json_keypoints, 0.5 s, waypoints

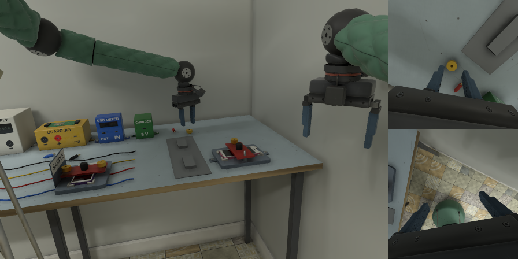R 700 -237 921, 0 0 -100, 0 -100 0, 110. L 865 370 813, 0 0 -100, -98 21 0, 40. Base. Camera 113 -374 1131, 69 65 -32, 67 -74 -6
{"right": {"points": [700.5, -237.4, 1040.7, 700.3, -172.5, 920.7, 700.2, -302.5, 920.8]}, "left": {"points": [864.9, 369.8, 932.9, 835.8, 375.8, 812.8, 894.0, 363.4, 812.9]}, "base": [0.0, 0.0, 0.000]}

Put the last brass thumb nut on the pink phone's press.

{"right": {"points": [700.8, -237.6, 1040.4, 700.7, -172.6, 920.4, 700.6, -302.6, 920.4]}, "left": {"points": [868.7, 367.6, 896.5, 839.6, 373.7, 776.5, 897.8, 361.2, 776.5]}}
